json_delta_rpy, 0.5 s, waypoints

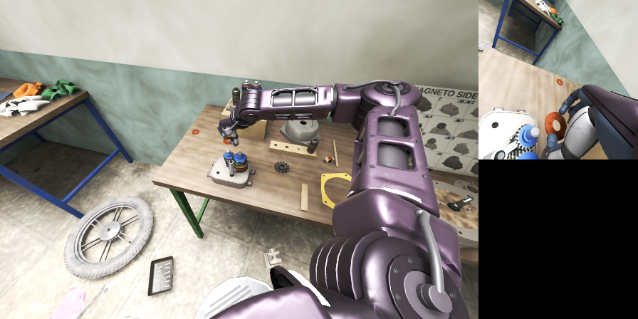R 529 -218 152, 0 0 -100, 98 21 0, 22, tips 14 15 91, 14 61 92, 6 38 54, -9 35 48, -18 35 44. Base. Head -29 49. Camera 120 -40 559, 58 -31 -75, -48 -88 0

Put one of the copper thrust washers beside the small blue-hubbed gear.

{"arm": {"position": {"x": -13.5, "y": 10.9, "z": -28.0}, "rotation": {"roll": -0.4, "pitch": 0.3, "yaw": 0.0}, "grip": 0.08, "thumb": {"thumb_x": 1.0, "thumb_y": 4.0, "thumb_z": -2.0}, "index": {"index_x": 0.0, "index_y": -5.0, "index_z": -1.0}, "middle": {"middle_x": 0.0, "middle_y": 0.0, "middle_z": -0.1}, "ring": {"ring_x": -0.2, "ring_y": 0.2, "ring_z": -0.1}, "little": {"little_x": 0.4, "little_y": 0.0, "little_z": -0.2}}, "base": {"forward": -0.1, "left": 0.0, "turn_left": 0.0}}
